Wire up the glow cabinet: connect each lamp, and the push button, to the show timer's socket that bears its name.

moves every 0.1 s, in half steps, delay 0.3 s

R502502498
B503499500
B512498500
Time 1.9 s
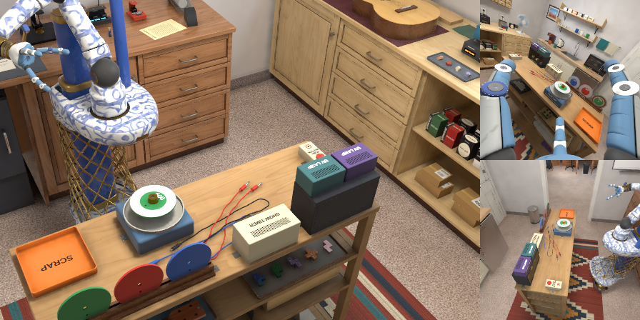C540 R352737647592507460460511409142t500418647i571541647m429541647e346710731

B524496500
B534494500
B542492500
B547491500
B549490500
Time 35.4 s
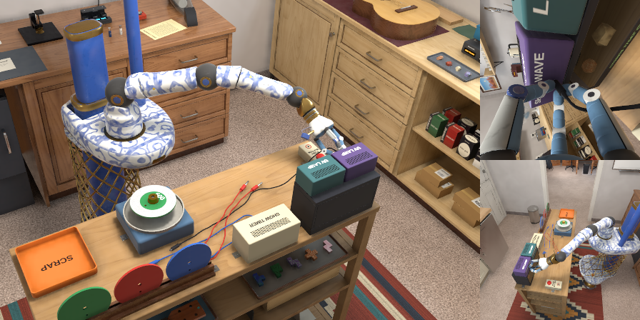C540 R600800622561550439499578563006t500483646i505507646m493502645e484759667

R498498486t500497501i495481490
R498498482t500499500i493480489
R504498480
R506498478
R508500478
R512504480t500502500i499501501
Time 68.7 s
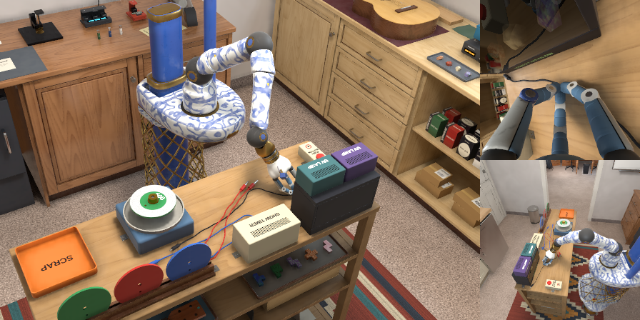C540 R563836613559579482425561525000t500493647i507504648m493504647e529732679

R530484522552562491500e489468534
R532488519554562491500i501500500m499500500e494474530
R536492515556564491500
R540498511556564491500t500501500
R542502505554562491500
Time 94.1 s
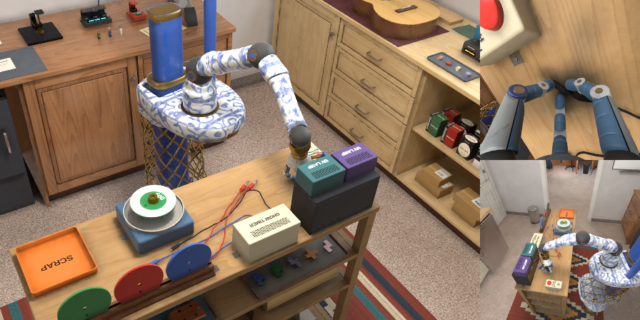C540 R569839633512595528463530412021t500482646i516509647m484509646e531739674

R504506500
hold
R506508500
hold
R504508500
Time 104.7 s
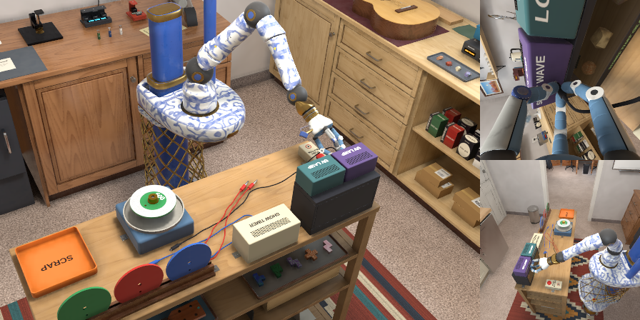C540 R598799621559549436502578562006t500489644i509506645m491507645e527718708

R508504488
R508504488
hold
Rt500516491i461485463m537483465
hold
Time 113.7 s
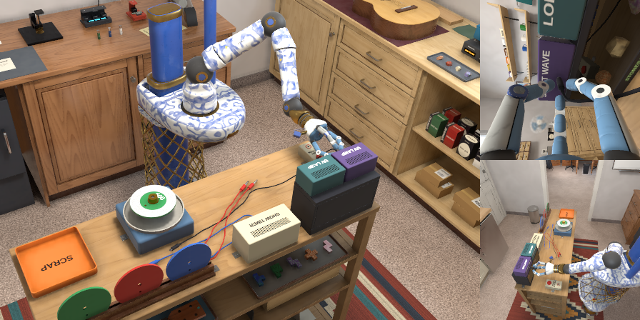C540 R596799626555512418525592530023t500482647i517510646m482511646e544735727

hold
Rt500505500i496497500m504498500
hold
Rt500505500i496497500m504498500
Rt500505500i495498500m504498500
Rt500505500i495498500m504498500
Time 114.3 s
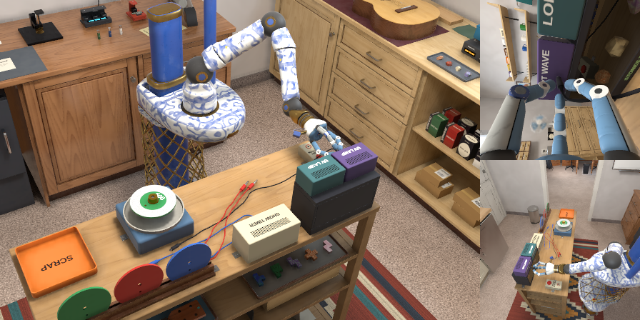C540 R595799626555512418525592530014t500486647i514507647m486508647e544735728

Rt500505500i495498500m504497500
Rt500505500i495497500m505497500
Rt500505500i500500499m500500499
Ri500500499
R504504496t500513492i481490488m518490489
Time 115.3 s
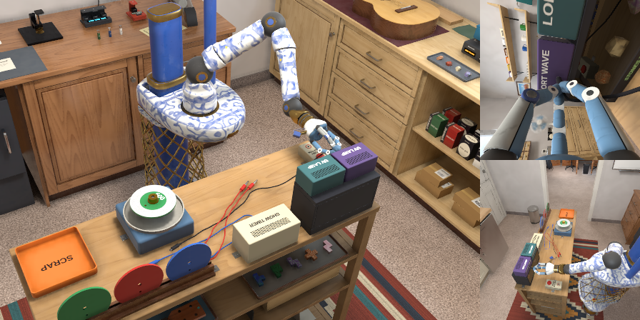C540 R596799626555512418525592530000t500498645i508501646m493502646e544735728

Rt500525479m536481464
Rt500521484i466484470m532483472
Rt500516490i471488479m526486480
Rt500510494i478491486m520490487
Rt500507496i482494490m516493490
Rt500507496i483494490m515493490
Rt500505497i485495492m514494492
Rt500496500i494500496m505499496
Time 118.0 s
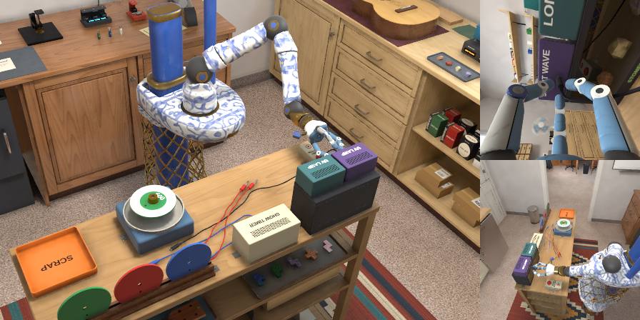C540 R596800626553506415529593524022t500481647i516509646m483510647e546740730

R502510498
hold
hold
hold
Rt500509500i489493498m512493498
R504504498
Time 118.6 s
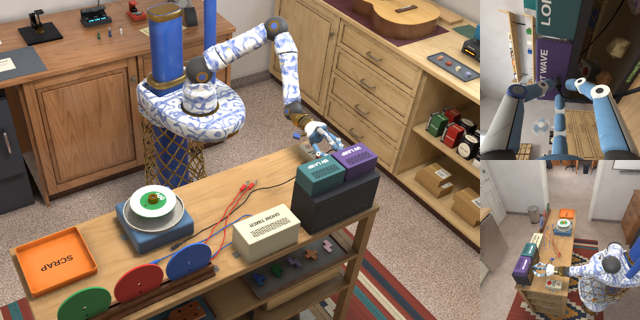C540 R596800626553505415529593524022t500481647i516509646m483510647e547741730

Ri489494498m511494498
Rm506497498
Rt500503499i493497497m509495495
Rt500505498i490496495m512494493
Rt500506498i487494493m515493490
Rt500508497i484494491m517492488
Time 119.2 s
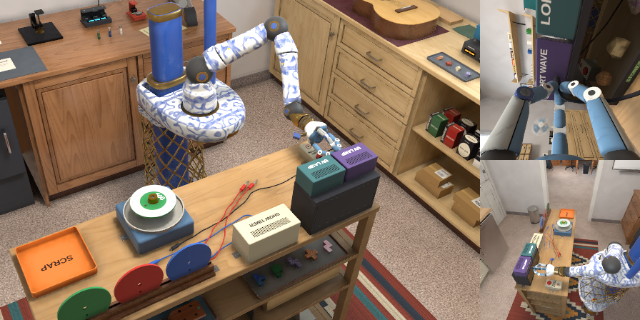C540 R596801626553506415529593524003t500488647i507504646m492504646e547741730

Rt500509496i482493489m519492487
Rt500510495i481493487
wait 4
R504504498
hold
hold
hold
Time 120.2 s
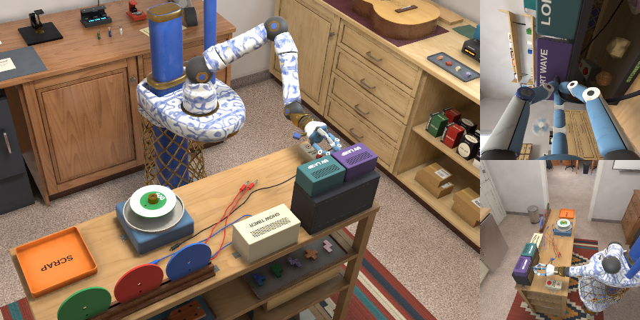C540 R596801626553505415529593524001t500489647i507503645m493503646e547741730

R504502496
R506500496
R506500494
R508502490
R508502488
R508502486t500501500i496499499m505499498
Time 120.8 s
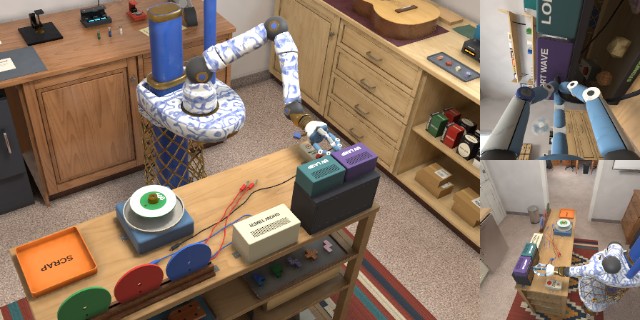C540 R596800626553506415529593524001t500489647i507503645m493503646e547741730

Rt500501499i494498497m507498496
Rt500502499i491497496m510497495
Rt500504497i489496494m513495492
Rt500505497i487495493m516494491
Rt500506497i485494492m518493490
R508504488
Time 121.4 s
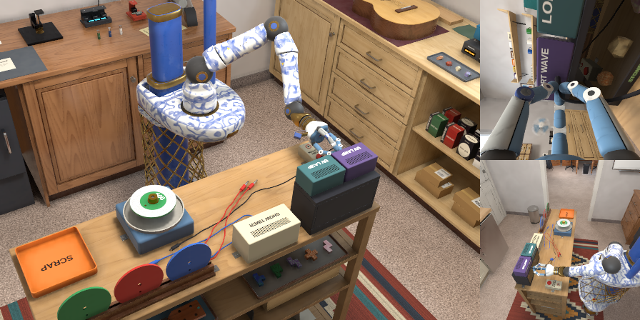C540 R596800626553506415529593524002t500489647i506503645m493504645e547741730

R510504486
R510502482
R508504482
R506504486
hold
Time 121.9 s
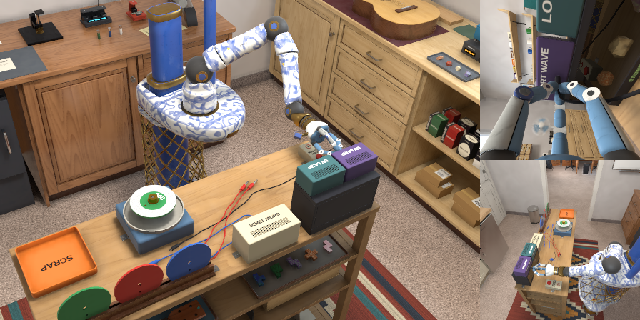C540 R597800625553505415529593524001t500488647i506503645m494504645e547741729

hold
Rt500495500i509506502m491505501
R506504490t500488500i516511502m484509501
R506504492t500485500i520513502m480511501
R502504502t500490500i512507501m488506501
R500502504t500498500i502501500m497501501
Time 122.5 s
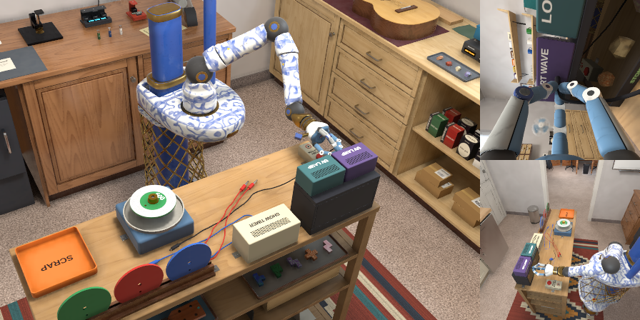C540 R597800625553505415529593524002t500487647i507503645m494504645e547741729

R500504502t500502500m502499500
R500502500
R498500502
R492490504502498500500
R484478508506496504500
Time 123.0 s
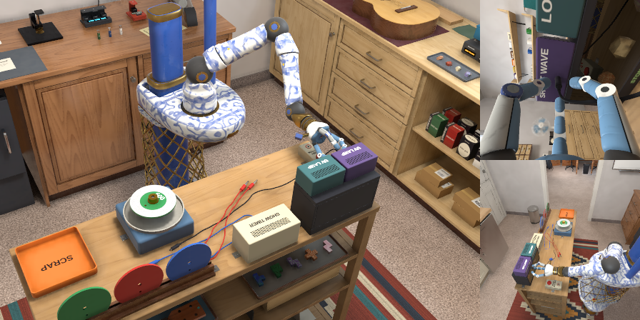C540 R597800625553506415529593524034t500475647i522513647m478512647e547741729

R474464516516492510500
R468458521526488516500
R472468518526488514500
R482480508518492510500
R494492502510496506500
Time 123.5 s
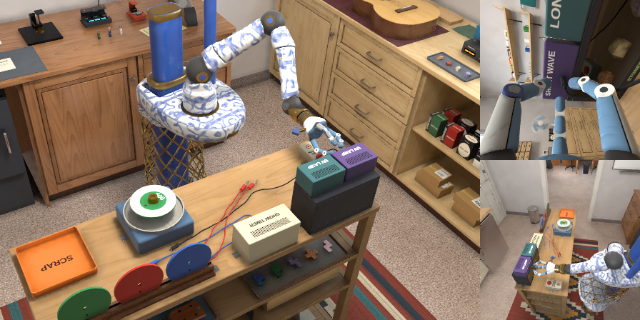C540 R593794628556515418523592532032t500476647i521512647m479512646e536726729

hold
hold
hold
hold
hold
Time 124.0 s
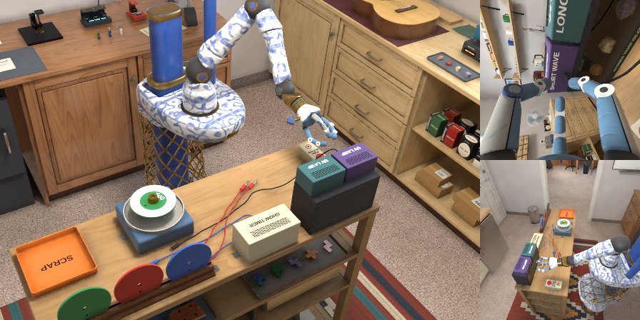C540 R589791631559528424516588544032t500476647i521512647m479512646e528717726

R504498498t500505500i496497500m504498500
R502490496
R502470496t500504500i496497500m504498500
R502450496t500502499i497498499m503498499e434456513
R504440496t500506497i492496496m508495496e426454515
R502442494t500501499i498499499m501499499e430458517
R504460496t500504499i495497498m504497498e444468517
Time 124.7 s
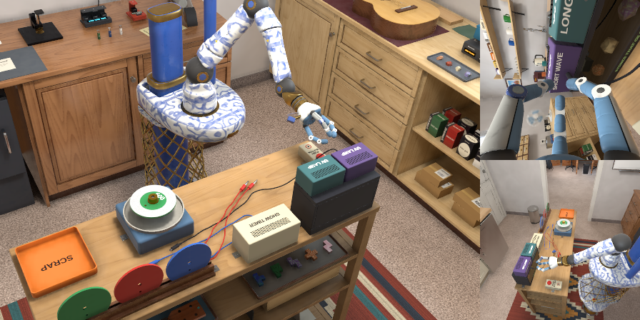C540 R589786631559527424516589544023t500481646i517509647m483510646e523714726

R504480496t500506498i492496497m507496497e458478515
Rt500508497i490494495m510495495e468484513
R504500496t500495502i506504503m495503503
hold
Rt500493503
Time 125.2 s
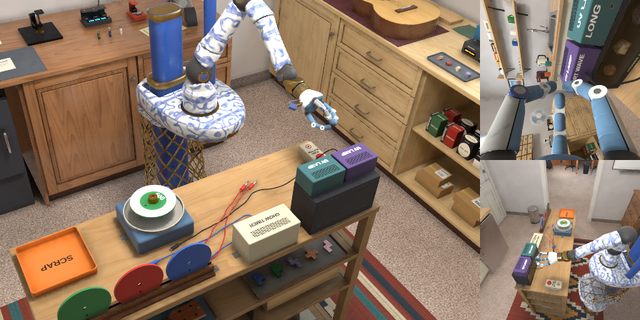C540 R589775631559528424515588544005t500488644i508505643m491505643e516710727

hold
B500496500
B499489500
B497481500
B496473500
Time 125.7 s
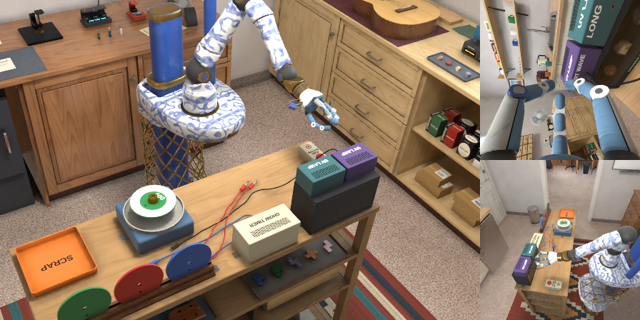C540 R589775631559528424516588544020t500482646i516509646m485509646e516710727

B495465500
B495459499
B494454499
B494450500
B493447500
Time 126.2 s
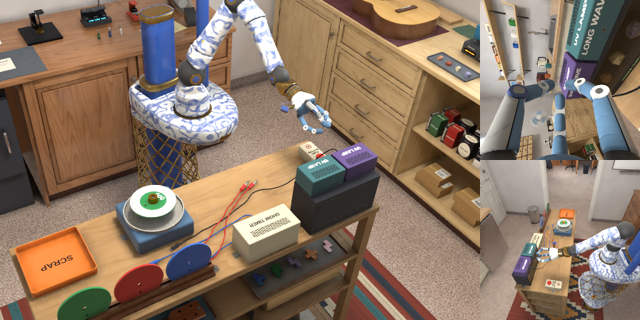C540 R578775624559528424516588544020t500482646i516509646m484509646e503710718

B493444499
B493443499
B493443500
R506504496 B493445500
B493447499
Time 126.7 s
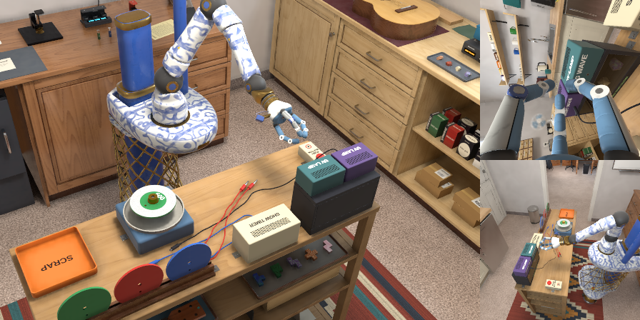C540 R555774608558528424516588544020t500482646i516509646m484509646e479710702

B493450499
B494455500
B495461500
B496467500
B497475500
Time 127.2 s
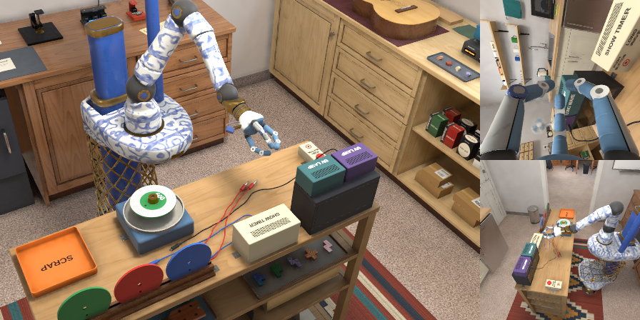C540 R533775593558528424516588544020t500482646i516509646m484509646e461710690

B498482500
B499490500
hold
hold
hold
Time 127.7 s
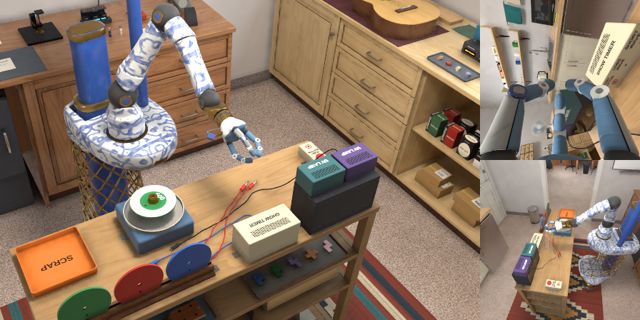C540 R520775584558528424516588544020t500482646i516509646m484509646e448710680

hold
hold
hold
R502504494
R502506492502500500500
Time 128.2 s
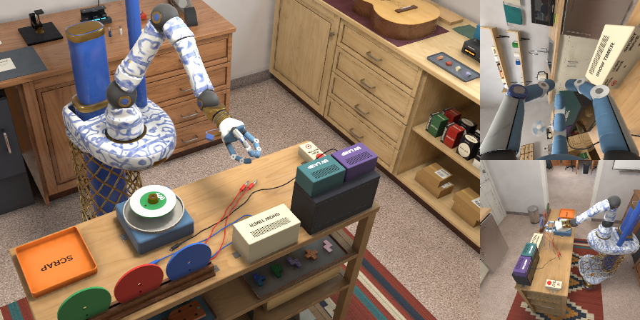C540 R519775584558528424516588544020t500482646i516509646m484509646e447710680

R504510484506502500500
R506516474514506502500
R505520462522508504500
R501524454528512504500
R495528446534516505500
R489528440540518505500
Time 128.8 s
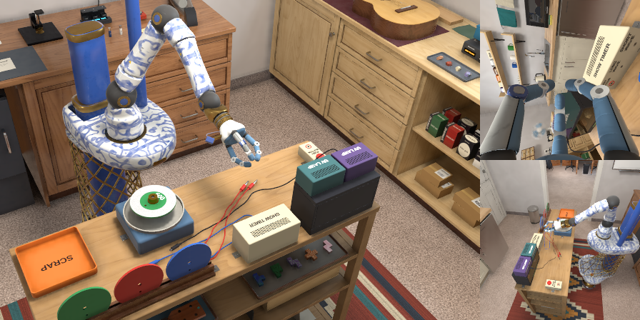C540 R520777580556534424516585550020t500482646i516509646m484509646e448710678

R481528436546522507500
R473524438548526509500e489496462
R467522443550530509500e487496456
R457516447552532511500e483498448
R449510451552536513500e481500442
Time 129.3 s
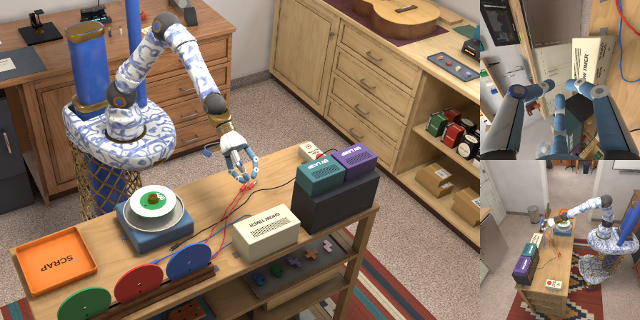C540 R516784567542561433524564573020t500482646i516509646m484509646e450711667

R437502455550538517500e475502436
R423494457546540521500e469504431
R407488454542540523500e461506429
R395482454538540523500e455506431
R387480458534538523500e451504437
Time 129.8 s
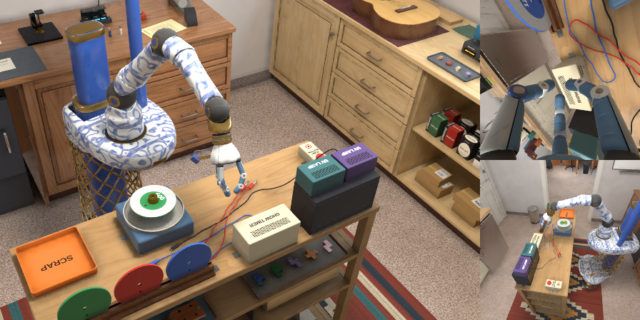C540 R501787556516590458544531584020t500482646i516509646m484509646e451716647

R381476462530538522500e445504443
R385474466526534518500e443502451
R394472472522532516500e445500463
R406472478518528512500e446494473
R422476485516524510500e452490483
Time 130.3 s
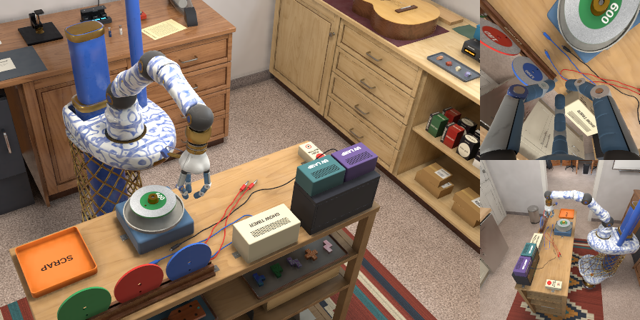C540 R468781546486598489570517570020t500482646i516509646m484509646e441726621

R442482489512518508500e460484493
R464488489508512506500
R486496492504506502500
hold
hold
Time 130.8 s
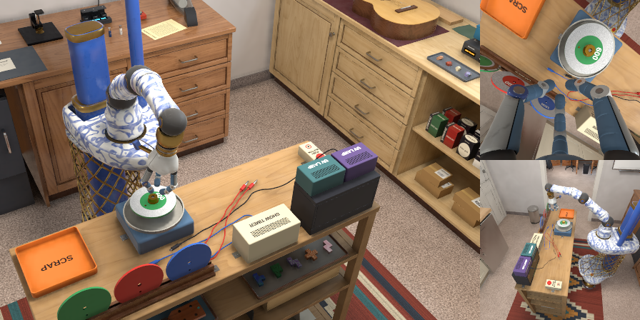C540 R449775544478598504580516557020t500482646i516509646m484509646e434730612

hold
R504502494
R502506496
R504514496
R508526490
R516546474
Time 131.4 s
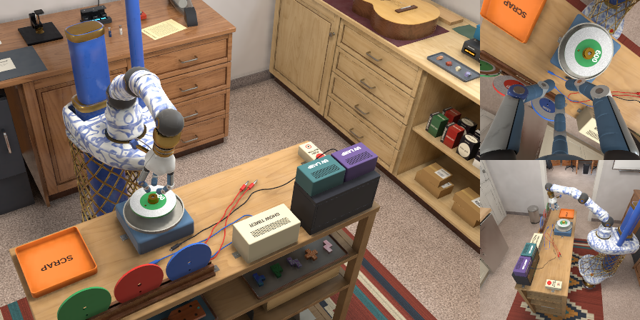C540 R448775545478597505581515556020t500482646i516509646m484509646e433730612

R523564458500500502500
R525582450
R525596450
R519604454
R515610458
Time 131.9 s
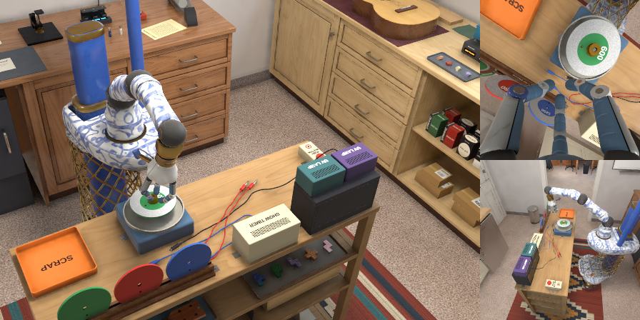C540 R450787541477597506581516556020t500482646i516509646m484509646e435739606

R513606464
R511602468
R508590472
R506580476
R506568478
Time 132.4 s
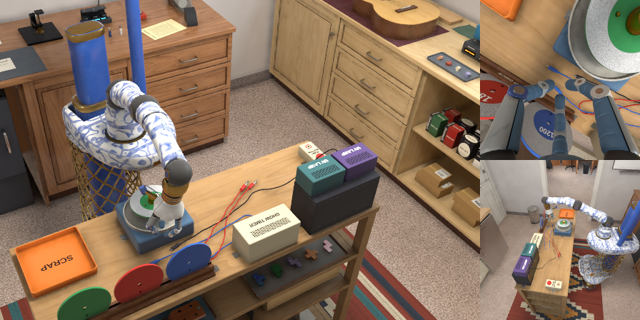C540 R453811533477597506581516556020t500482646i516509646m484509646e437752601

R506554482
R506534484
R506518486
R506508486
R504504488
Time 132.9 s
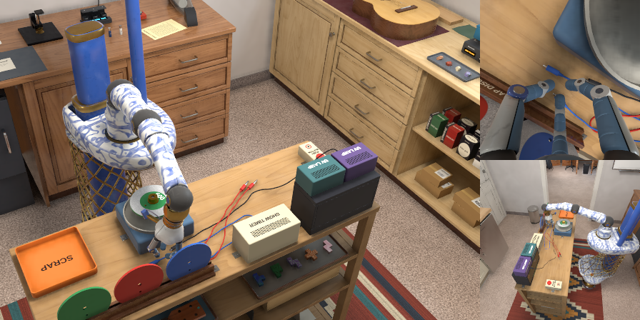C540 R453832530477597506581516556020t500482646i516509646m484509646e438763597

hold
hold
hold
hold
hold
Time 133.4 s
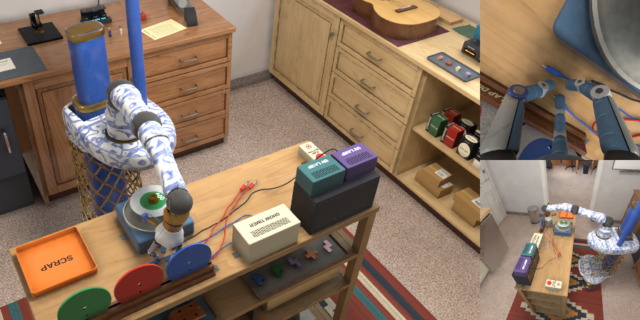C540 R453833529477597505581516556020t500482646i516509646m484509646e438763597

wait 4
R496504494502498500500
R486506500502496500500
R480512498496496506500
R480520494492498512500
R486524490492500512500
R492522488494500508500
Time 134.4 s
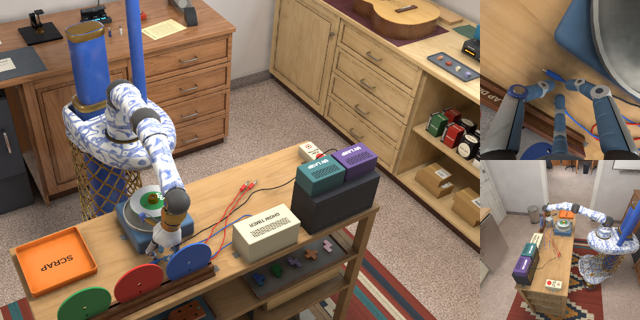C540 R451834530477597505580516558020t500482646i516509646m484509646e437760597

R498522490
R500520492
R502512492500500502500
hold
hold
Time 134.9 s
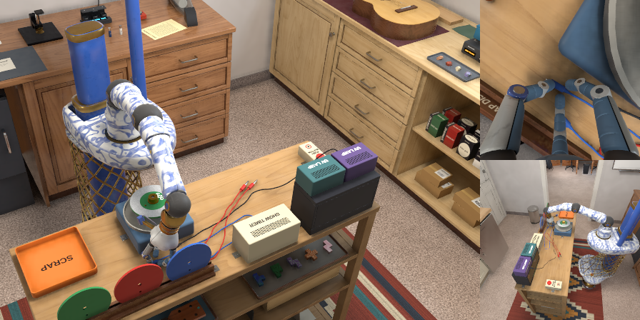C540 R447839530470595500578525557020t500482646i516509646m484509646e439758599

R504506492
Rt500499501
R504508492
R502508490m499501501
hold
R500508490
